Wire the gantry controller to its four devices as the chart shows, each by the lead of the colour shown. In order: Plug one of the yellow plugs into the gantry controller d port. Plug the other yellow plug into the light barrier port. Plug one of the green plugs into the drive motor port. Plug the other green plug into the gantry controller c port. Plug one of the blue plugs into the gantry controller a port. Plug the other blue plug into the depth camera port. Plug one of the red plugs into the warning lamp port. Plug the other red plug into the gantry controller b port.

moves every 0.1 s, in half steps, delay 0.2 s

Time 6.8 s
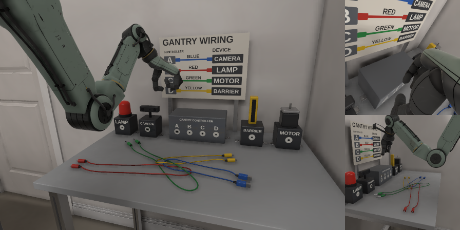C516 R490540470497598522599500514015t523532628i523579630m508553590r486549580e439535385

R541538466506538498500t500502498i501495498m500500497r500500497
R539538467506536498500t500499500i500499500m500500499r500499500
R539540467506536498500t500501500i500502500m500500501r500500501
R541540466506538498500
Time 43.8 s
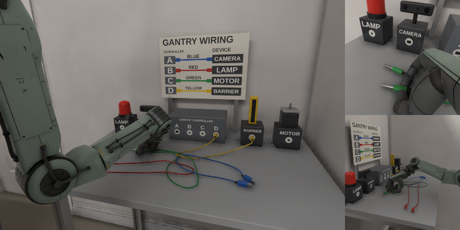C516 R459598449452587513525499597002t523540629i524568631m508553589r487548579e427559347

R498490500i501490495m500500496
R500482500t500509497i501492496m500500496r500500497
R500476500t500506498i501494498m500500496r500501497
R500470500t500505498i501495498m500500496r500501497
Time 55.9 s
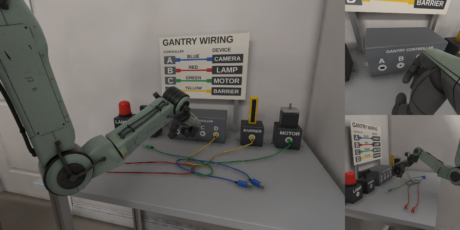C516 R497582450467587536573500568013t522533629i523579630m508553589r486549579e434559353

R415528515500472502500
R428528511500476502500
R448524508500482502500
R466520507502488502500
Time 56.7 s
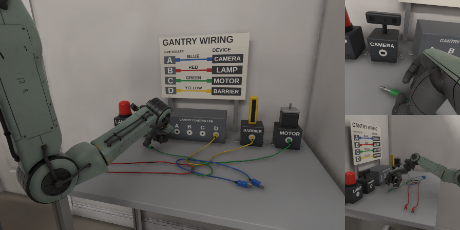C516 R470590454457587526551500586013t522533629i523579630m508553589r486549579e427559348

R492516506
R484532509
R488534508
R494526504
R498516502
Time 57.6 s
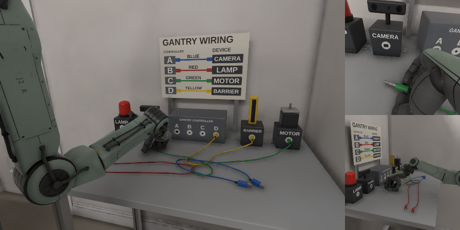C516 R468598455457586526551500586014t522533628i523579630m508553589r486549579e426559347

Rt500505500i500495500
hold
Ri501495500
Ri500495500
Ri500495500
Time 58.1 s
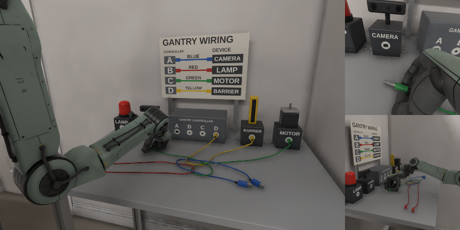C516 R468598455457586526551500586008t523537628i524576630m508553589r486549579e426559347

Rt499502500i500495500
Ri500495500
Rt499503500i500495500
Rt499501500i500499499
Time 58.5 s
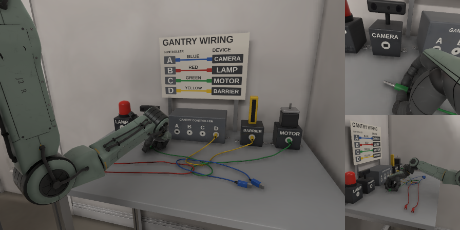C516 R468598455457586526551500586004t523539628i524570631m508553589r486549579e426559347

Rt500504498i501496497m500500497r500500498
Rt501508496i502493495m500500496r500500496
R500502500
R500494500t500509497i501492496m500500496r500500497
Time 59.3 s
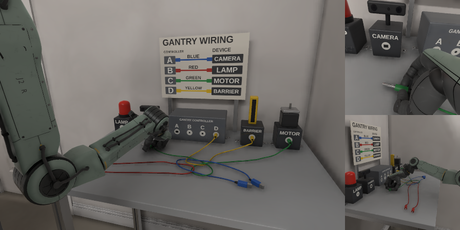C516 R468597455457586526551500586000t522541627i525567630m508553583r487549574e426559347

R500468500m500500497r500501497
R500480500m500501497r500501497
hold
hold
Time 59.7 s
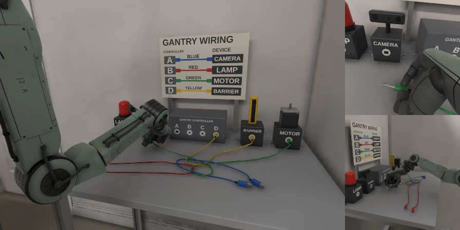C516 R468591455457587526551500586001t522540628i525568630m508553578r486550570e426559347

R512486498500512500500r500501499
R526474495500524500500
R536474489500530500500i501496498
R544478488500532500500t501505498i501495498
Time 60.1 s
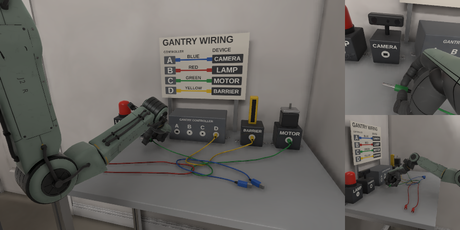C516 R469589455458586527554500584002t522540628i525568630m508554576r486551568e426559347

R549482486500534500500t501506497i501494497
R551484484498534500500t502507497
R551488484498534498500t502508497i501493497
R551492486500536498500t502509497i502492496
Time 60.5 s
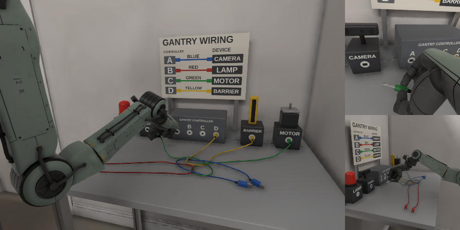C516 R478584453465586537573500568001t522540628i525567630m508554576r486551568e425559345

R549496486500536500500
R551498486500534500500t501510496i501491495
R552500488500534498500
R552502490498536498500
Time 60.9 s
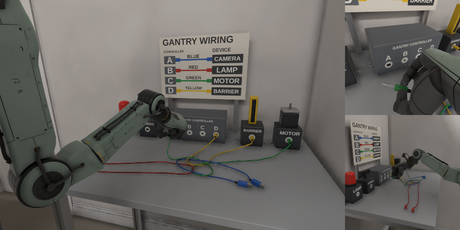C516 R490582450476586544588501547000t523541628i525567631m508554576r486551568e424559345

R550504492498536500500
R550504494500534500500
R552506496500534498500
R552510500498536498500
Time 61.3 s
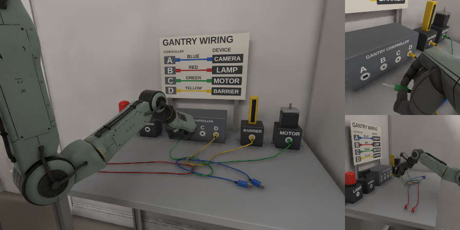C516 R502582447488586549598501522000t522541628i525567630m508554576r486551568e426559347

R550514506498536500500
R548516512498534500500
R541518518498532498500
R535518523500530498500
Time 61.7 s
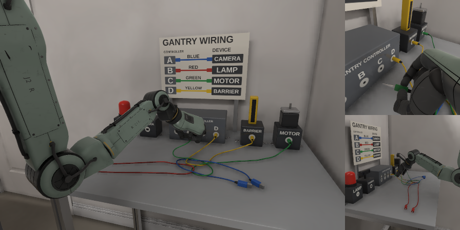C516 R514584447502586550600501495000t522541628i525567630m508554576r486551568e430559352

R523516527500528500500
R515514527500524500500
R507508516
hold
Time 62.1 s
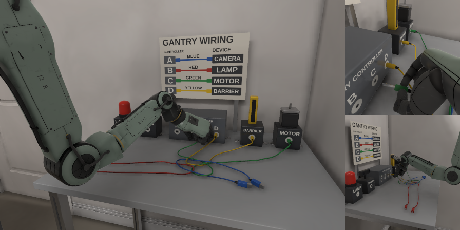C516 R522588452513587548596501472000t522541628i525567630m508554576r486551568e436558360

Rt502508497i501492497
Rt502505498i501495498m500500499
hold
R502502506498500500500t502509496i502492496m500500501
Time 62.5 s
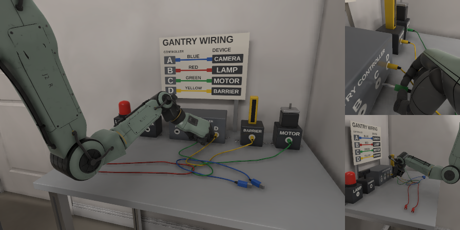C516 R524589454516586548594500467000t522541628i525567631m508554576r486551568e437557363

R502502510t502510496i502491495m500500501
R502500510i502490495
R502498508
R504498508m500500499
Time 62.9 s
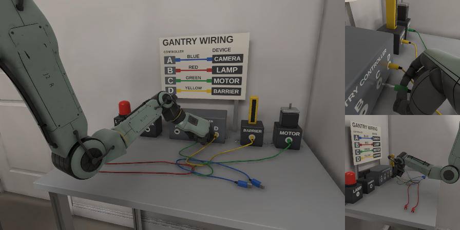C516 R524589455516587547594500467000t523541628i525567631m508554576r486551568e437557364

R504500508
R502500510
R502500508
R502500504
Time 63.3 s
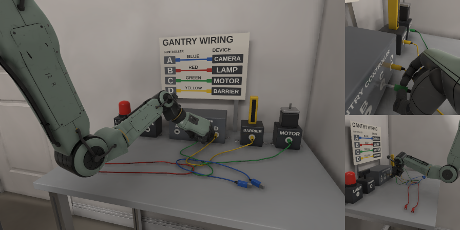C516 R525589457516587547594500467000t523541629i526567631m508554576r486551568e438556366

hold
hold
R500500504
R502500508
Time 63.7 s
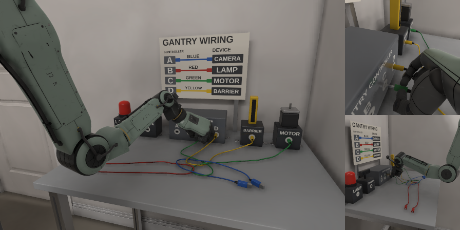C516 R525589458516587547594500467000t523541629i526567631m508554575r486551568e439556367

R504498512
R503498514t502511495i501489494
R505498520t503513494i502487493
R505500522t503516492i502485491
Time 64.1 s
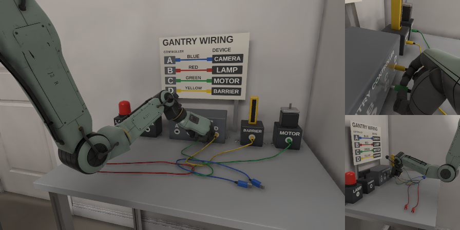C516 R525589459516587547594500467000t523541628i526567631m508554575r486551568e439556368

R505498522t504518491i502483490
R505498524t505519490i500481487
R507500526t506521488i502479486
R507498524i505480487
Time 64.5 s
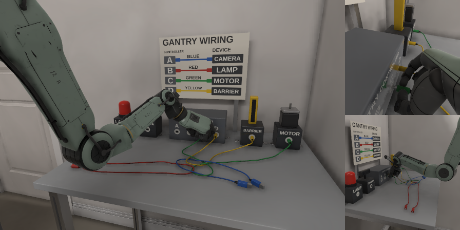C516 R526589462516587547594500467000t521542628i525567631m508554575r486551568e441555370

Rt504521489
R504498512
hold
hold
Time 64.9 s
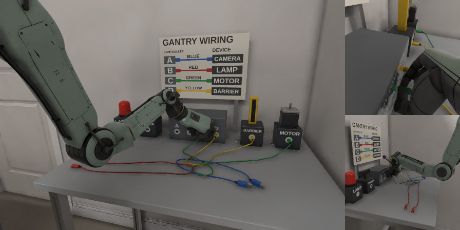C516 R527589465516587547594500467000t521542628i524567631m508554575r486551568e442554373

R502498504t503516492i504484490
R500500502t501505498i501494497
Rt500499500i500501500
R500500500
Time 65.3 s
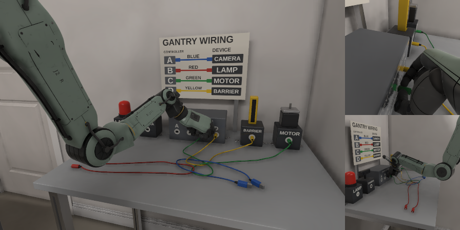C516 R527589465516587547594500467000t521542628i524567631m508554575r486551568e442554373

R500502498t500499500i500501500
R500502496t500499500i500501500
R496504492t500497500i500503500
R495504486t500493500i499508499m500499504r500499503
R493504480t501494500i499508499m500499507r500497507
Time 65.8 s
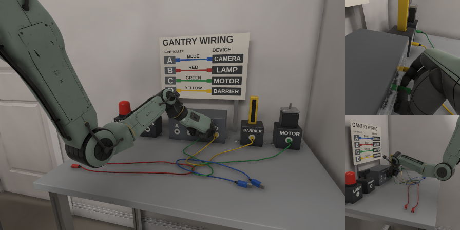C516 R527589465516587547595500467002t521540628i524569632m508554575r486551568e442554372

R491504476t501498500i499504499m500500507r500497508
R491506476t501502500m500500507r500499507
R493506480i500499500m500500507r500500505
R496502490t500502500i500499500
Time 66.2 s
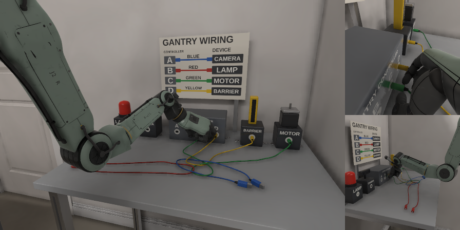C516 R525590460516587547594500467012t522534628i523577631m508553582r487548574e440556368

R498500496r500500502
Rm500500501
R500500500t500502500i500497500m500500501
Rt500503500i501495500
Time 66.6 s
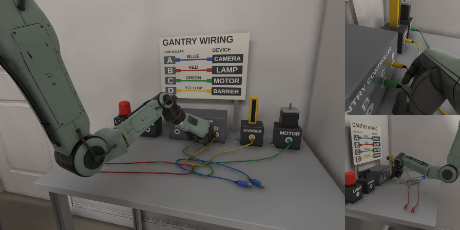C516 R524591457516587547594500467009t522537628i523576630m508553589r486548579e438556366

Rt500503500i501495500
Rt500503500i501495500
Ri500495500
Rt500503500i500495500
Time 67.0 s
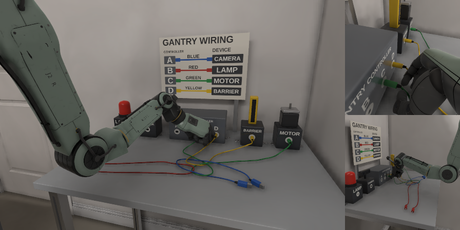C516 R524591457516587547594500467003t522540629i524571631m508552589r486549579e438556366

Rt500503500i500495500
Rt500504500i501495500
Rt500504500i500500499
Rt500505499i500501499
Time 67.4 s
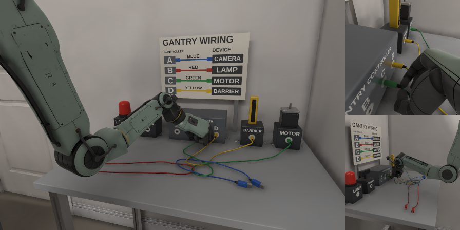C516 R524591457516587547594500467000t522542629i525566631m508552589r486549579e438556366

Rt501505499
Rt500505500
Rt500505500
Rt500500499
Rt501502498i501496499m500500499r500500499
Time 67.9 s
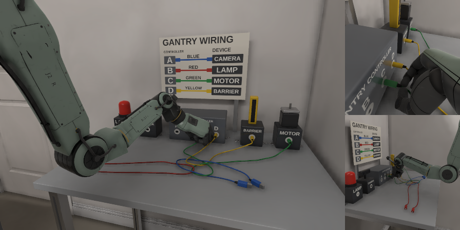C516 R524591457516587547594500467000t521547630i525568631m508553589r486549579e438556366

Rt501505497i501494498m500500496r500500496
Rt501505498i501495498
Rt501504498i500497498m500500496r500500496
R500500502t501503499i500498499m500500496r500500497
R502500506m500500496r500501497
R504500510m500500496
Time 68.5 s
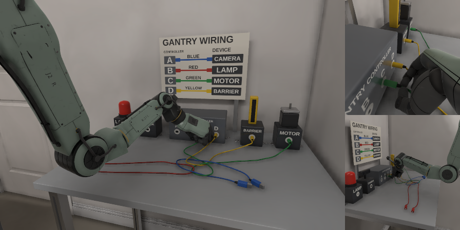C516 R524591457516587547594500467000t522547629i525566631m508553585r486549575e438556366

R502500512t501503498i501496498r500501498
R502498512t502504498m500500498r500501498
R503498514i501495498m500501497r500501497
R503498514t502505498i501495498r500501497
